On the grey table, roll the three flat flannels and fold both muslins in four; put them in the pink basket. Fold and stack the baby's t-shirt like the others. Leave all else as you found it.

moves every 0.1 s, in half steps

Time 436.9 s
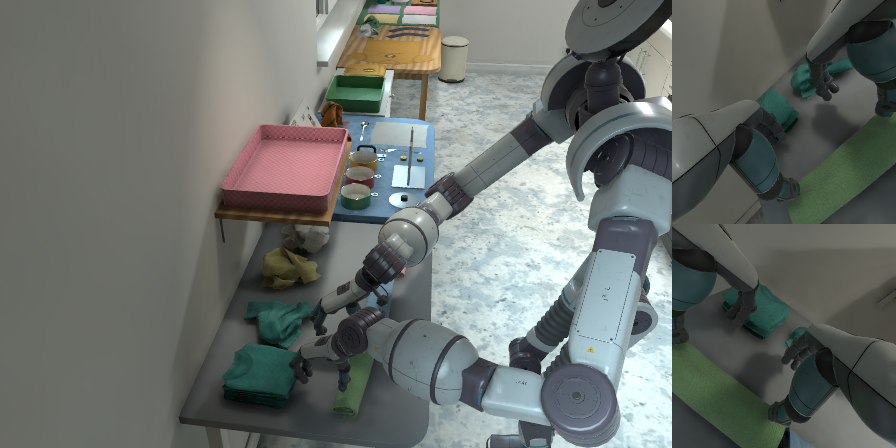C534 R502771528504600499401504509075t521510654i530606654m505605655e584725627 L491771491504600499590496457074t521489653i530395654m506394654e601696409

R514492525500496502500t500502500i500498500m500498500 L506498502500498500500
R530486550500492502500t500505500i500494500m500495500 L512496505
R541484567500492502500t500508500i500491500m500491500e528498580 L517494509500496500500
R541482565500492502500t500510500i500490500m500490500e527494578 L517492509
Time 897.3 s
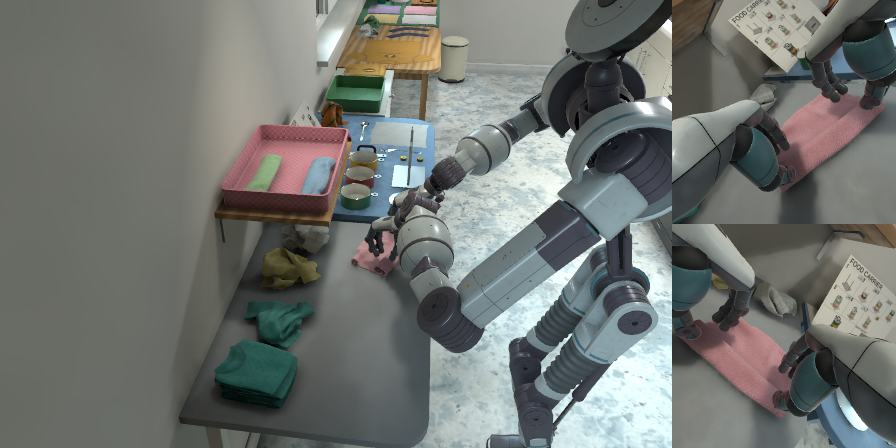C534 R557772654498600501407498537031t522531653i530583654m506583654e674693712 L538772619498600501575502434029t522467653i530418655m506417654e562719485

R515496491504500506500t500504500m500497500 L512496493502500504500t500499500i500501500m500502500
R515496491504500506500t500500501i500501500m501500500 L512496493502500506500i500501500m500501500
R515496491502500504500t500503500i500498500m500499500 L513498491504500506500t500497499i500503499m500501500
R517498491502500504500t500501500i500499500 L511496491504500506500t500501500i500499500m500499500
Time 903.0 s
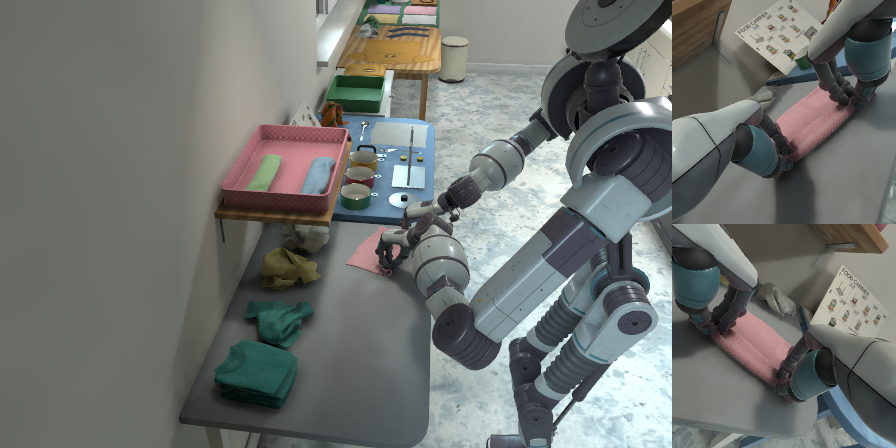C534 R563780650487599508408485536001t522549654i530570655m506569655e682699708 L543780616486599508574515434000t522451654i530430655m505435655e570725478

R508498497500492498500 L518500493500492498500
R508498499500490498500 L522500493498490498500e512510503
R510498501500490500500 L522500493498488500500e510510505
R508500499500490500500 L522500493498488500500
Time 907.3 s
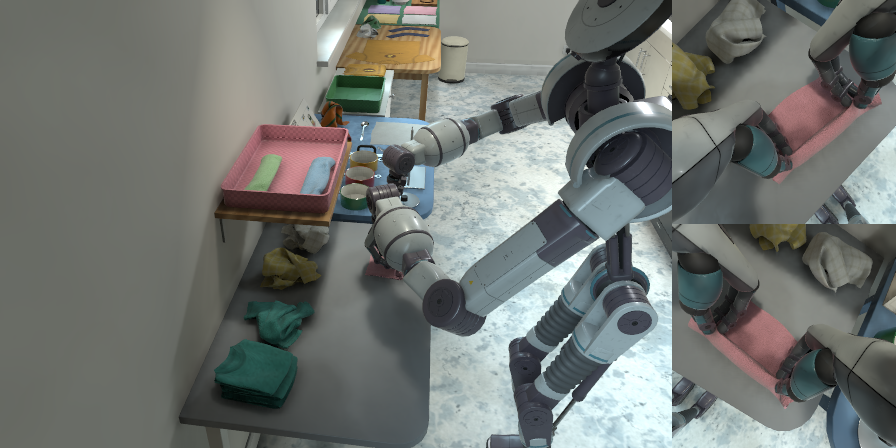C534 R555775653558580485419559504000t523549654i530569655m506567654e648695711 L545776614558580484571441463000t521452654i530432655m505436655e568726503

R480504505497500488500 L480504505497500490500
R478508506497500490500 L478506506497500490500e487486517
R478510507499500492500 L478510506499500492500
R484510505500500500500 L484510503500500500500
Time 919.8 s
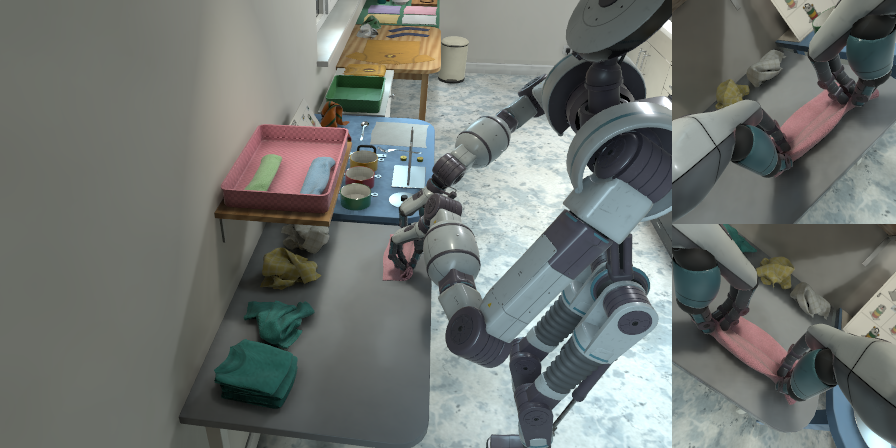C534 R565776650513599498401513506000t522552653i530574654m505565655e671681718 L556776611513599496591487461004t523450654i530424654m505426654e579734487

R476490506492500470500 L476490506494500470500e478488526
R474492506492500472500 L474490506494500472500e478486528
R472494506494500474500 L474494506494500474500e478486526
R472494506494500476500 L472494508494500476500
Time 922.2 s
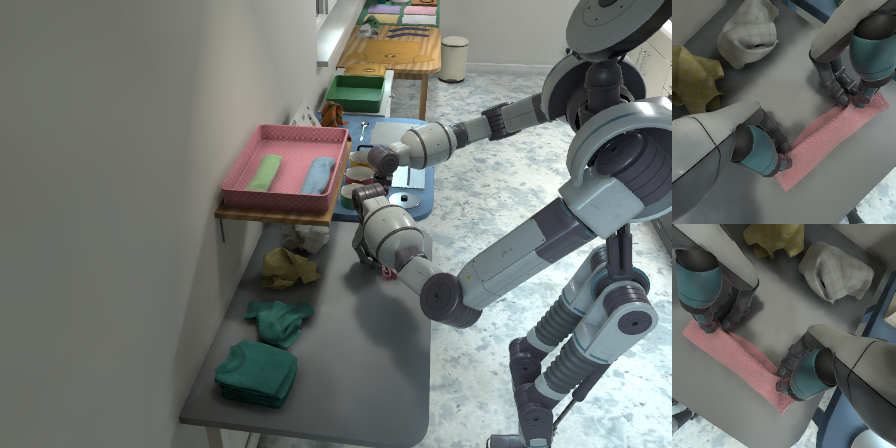C534 R544777654558580487419559501000t523551653i530574654m505565655e639700706 L535777616558580486573441465003t522449653i530424654m505427654e566725507

R482506505506500522500 L484506505506500522500
R488504503506500524500 L488504503506500524500
R494502500505500520500 L494502500505500520500
R496502502505500518500 L496504498505500518500e503500480
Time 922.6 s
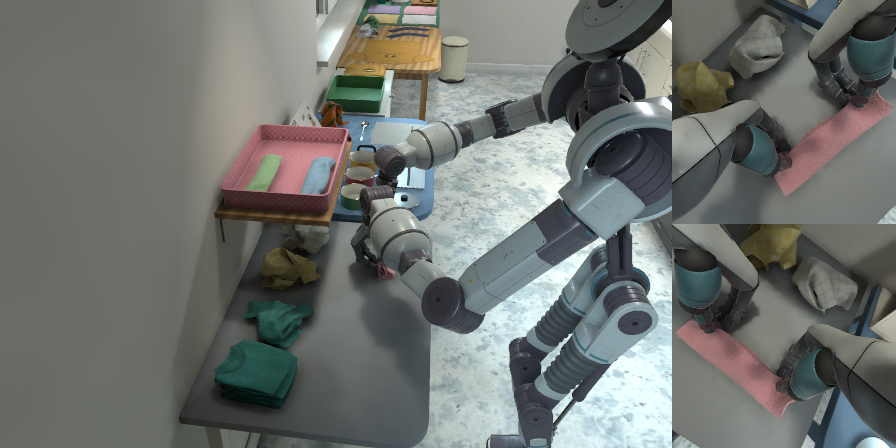C534 R541778655546588490411546503000t523551653i530574654m505565655e642698708 L533778616545589489581454463003t522449653i530424654m505427654e567726504

R494500502503500518500 L494504500503500516500
L494500502503500512500
R500502500500500504500
hold
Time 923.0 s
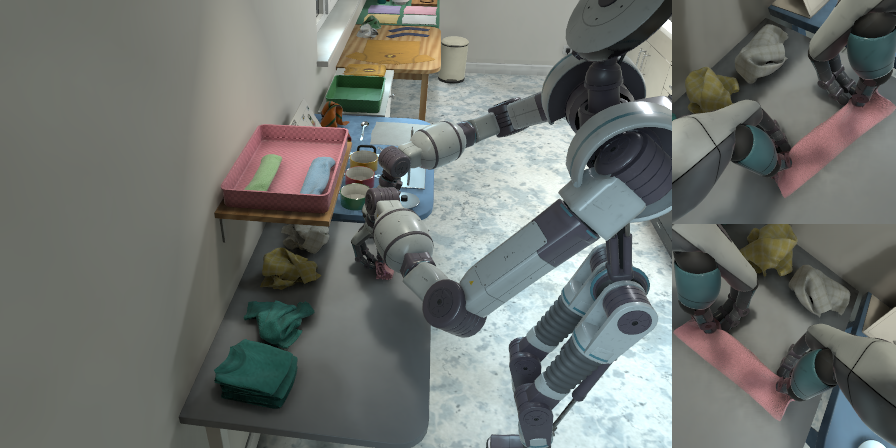C534 R541778655540591491409540504000t523552653i530574654m505565655e645697709 L532778617539592490584460463002t522449653i530424654m505427654e567726502

hold
Rt499508497 Lt500492497
Rt499503498i500499499m501499498 Lt500497498i500503499m501501499
Rt499494499i500502500m501507499 Lt499507500i500501500m501497500
Rt499487500i500504501m500513499 Lt499512500i500498500m500495500
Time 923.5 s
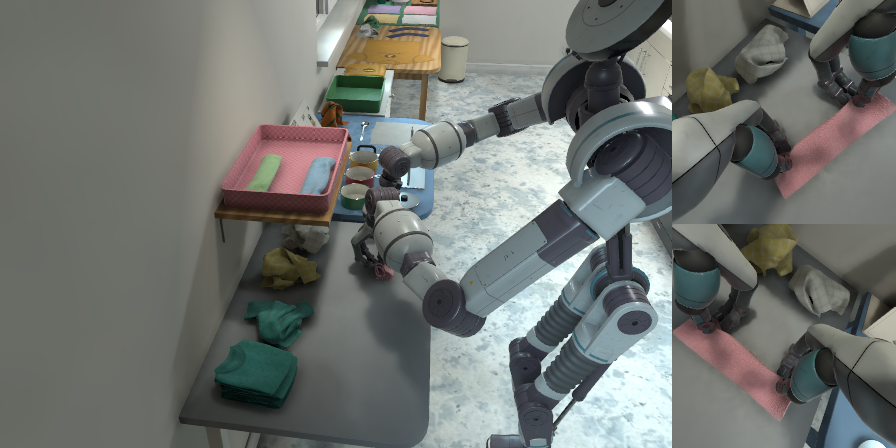C534 R541778655540591491409540504003t523549652i530575654m506569654e645697709 L531778617539592490584460463008t522453653i530424654m506425654e567726502

Rt498486501m500513500 Lt499512500
Rt499491501m500507501 Lt499509500i500498500
Rt500497500m500502500 Lt500503500
hold
hold
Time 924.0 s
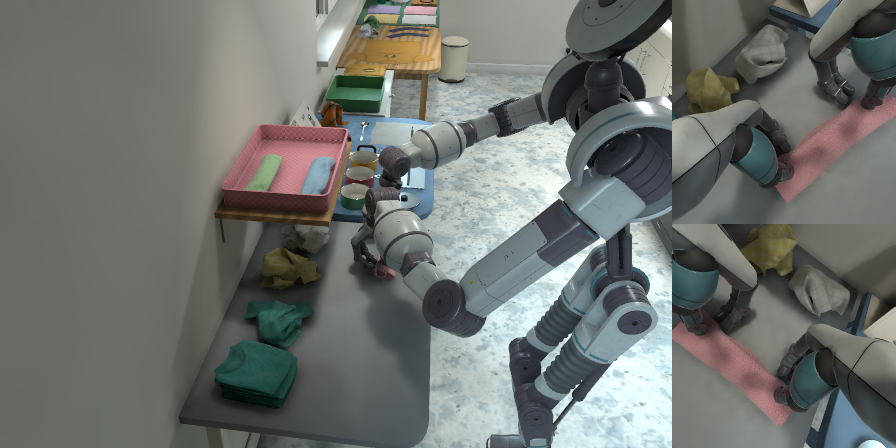C534 R541778655540591491409540504020t521538653i530578655m506578654e645697709 L531778617539592490584460463020t521463653i530422654m506422654e567726502

hold
R496500500503500508500 L498498500500500506500
R494498502503500516500 L494496500503500514500
R494496502505500520500 L492496503505500520500
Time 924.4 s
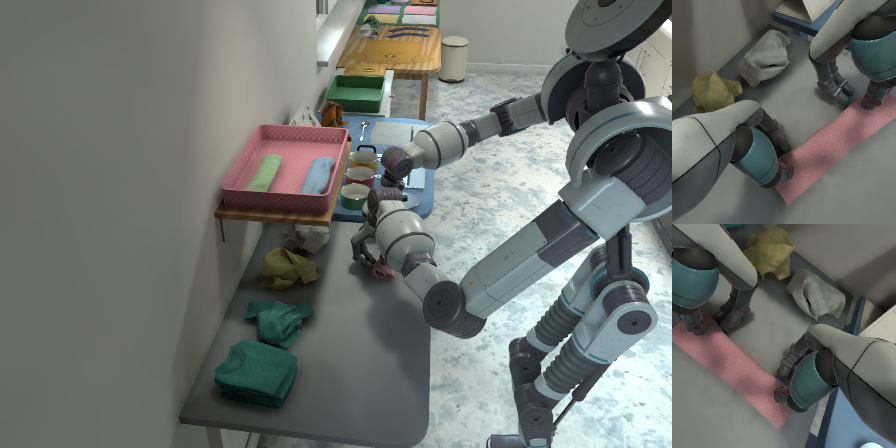C534 R540778656534594492406534504020t521538653i530578655m506578654e647697710 L530778617534594492586466462020t521462653i530422654m506422654e568726501

R492494503505500520500 L492496503505500520500
R494494500505500520500 L496496502503500520500
R496496500504500522500 L498496500504500522500
R500496500504500522500 L500498500506500522500
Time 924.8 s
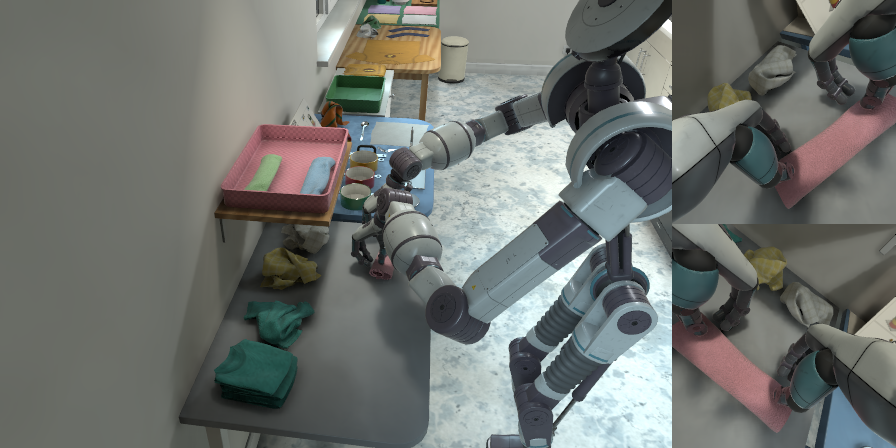C534 R538777656520598496402520505020t521537653i530578655m506578654e652696711 L529777617519598495590480461020t521462653i530422654m506422654e569727498

R502498500506500522500 L502498500505500520500
R500498500503500514500 L500498500503500514500
R500500498
hold
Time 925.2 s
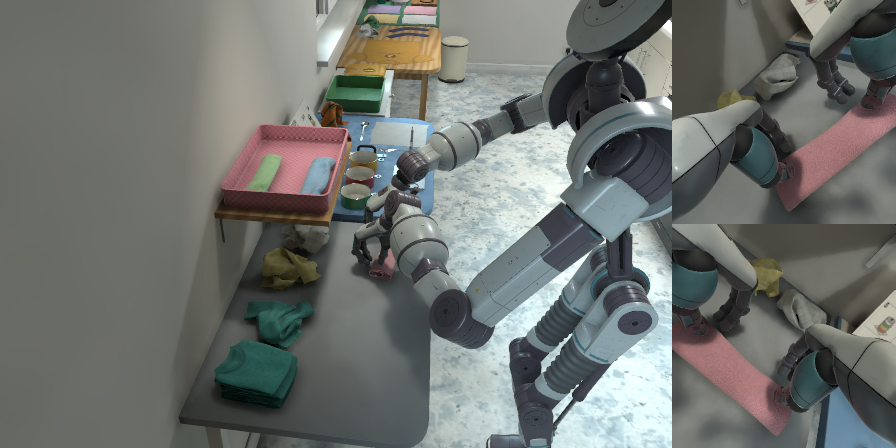C534 R538776656512599497401512506020t521537653i530578655m506578654e656695712 L528777617511599497591488461020t521462653i530422654m506422654e571728495

hold
hold
hold
R502494500500500502500t500496500i500504500m500504500 L504496500500500502500t500504500i500496500m500496500
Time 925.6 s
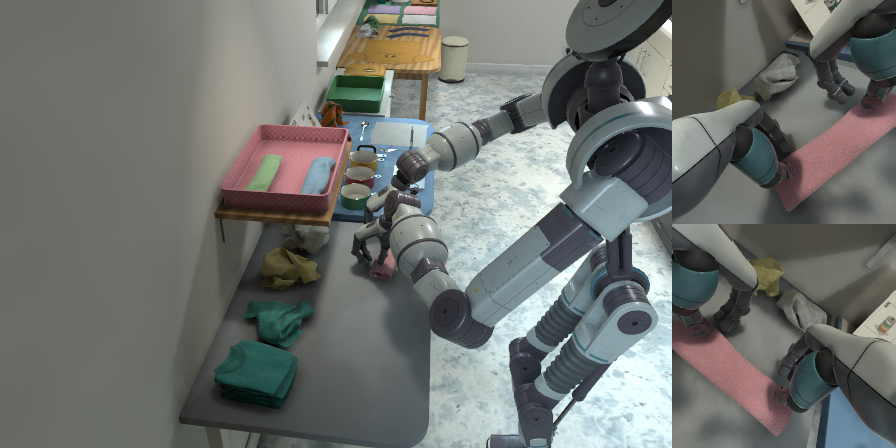C534 R538777656512599497401512506020t521537653i530578655m506579654e656695712 L528777617512599497591488461020t521463653i530422654m506422654e570728495

R504492500502500504500t500493500i500508500m500507500 L504492500t500507500i500492500m500492500
R504490500t500490500i500510500m500510500 L506490498502500504500t500510500i500490500m500490500
R506490498500500502500t500489500i500511500m500511500 L504490498t500511500i500489500m500489500
R506488500500500504500t500489500i500511500m500511500 L506490498500500504500t500511500i500489500m500489500
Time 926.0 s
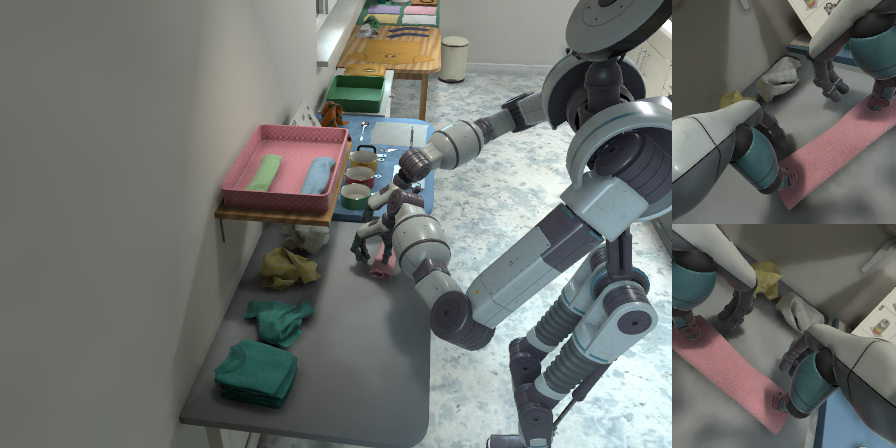C534 R538774656510600498401510506045t521525653i530591655m506591654e657694712 L529775617509600498592490461045t521474653i530409654m506409654e571729494

R506490500t500489500i500511500m500510500 L506488500500500504500t500511500i500489500m500489500e494496496
R506490500500500504500t500489500i500510500m500510500 L506490500500500504500t500511500i500490500m500490500
R506490498500500504500t500489500i500510500m500510500 L506490498t500511500i500490500m500490500
R510492497t500491500i500509500m500509500 L508490497500500504500t500509500i500492500m500492500
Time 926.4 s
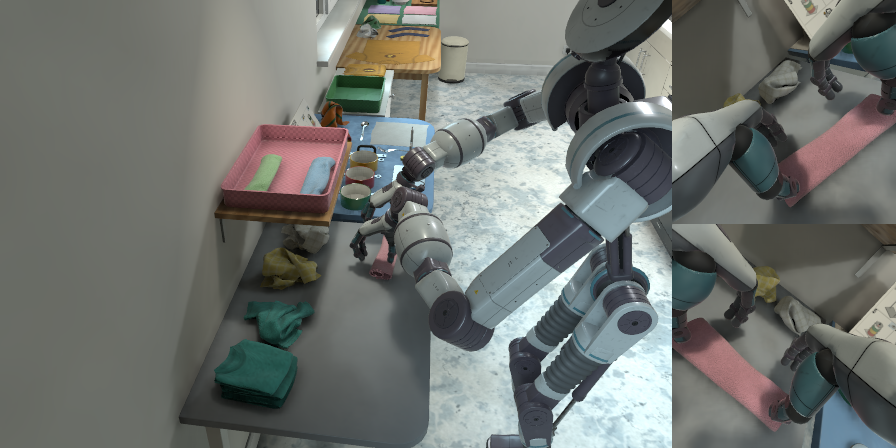C534 R540772656507600498400507506072t521512653i530604655m506604654e659692713 L531772617507600498592493461072t521488653i530395654m505395654e570728493

R512496497502500504500 L512494497
R514496497 L514498497500500504500
R516496495500500504500 L514496497500500504500
R514496497500500504500 L514496497500502504500
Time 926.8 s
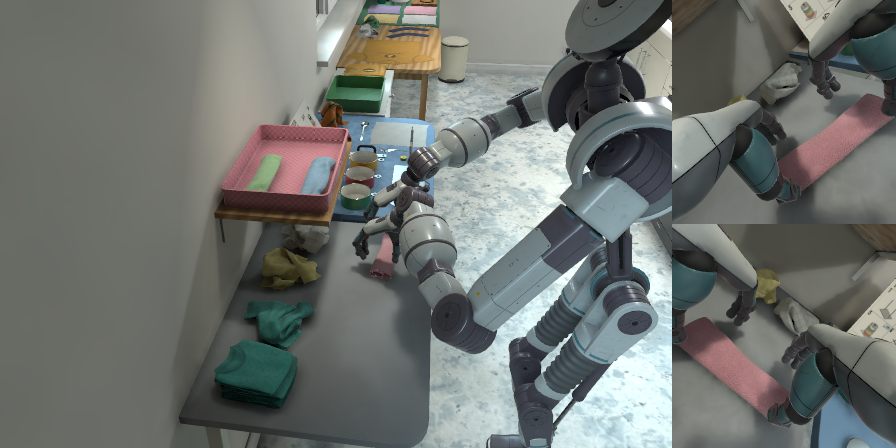C534 R542771655504600499400504506079t521508653i530608655m506608654e662691714 L533771616504600498592496461079t521492653i530393654m505392654e571729492

R514498497500500504500 L514498497500500504500
R514498495500500504500 L516498497502500504500
R514498497502500504500 L516498497
R516498497 L514496497500500504500
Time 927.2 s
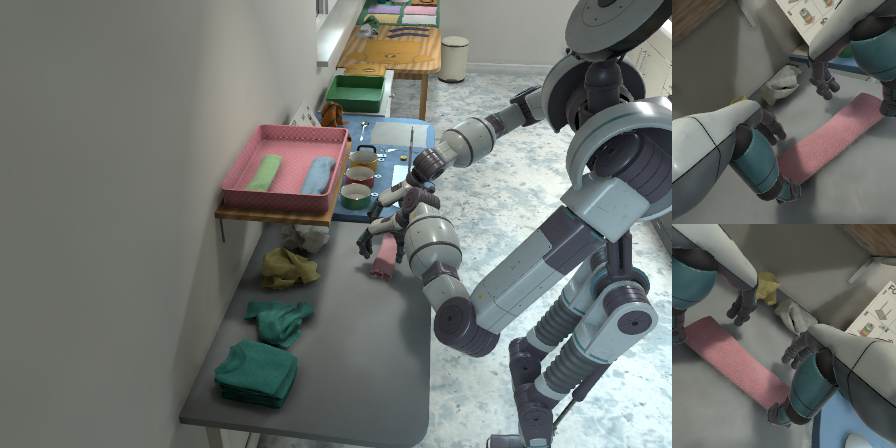C534 R545771654501600500400501506079t521508653i530608655m506608654e665689715 L536771616501600499592498461079t521492653i530393654m505392654e573730491

R514496497500500504500 L512498497500500504500
L508498499
hold
L500500500
